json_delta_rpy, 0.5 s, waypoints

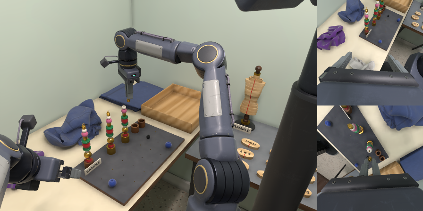R 483 -482 1016, -1 0 -100, 76 -65 0, 10. L 441 -32 1028, 18 -63 -76, -96 -27 0, 110. Camera 35 284 1489, 33 -80 -51, -91 -40 3

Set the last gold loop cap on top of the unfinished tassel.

{"right": {"position": {"x": 11.8, "y": 13.6, "z": -2.2}, "grip": 0.00}}
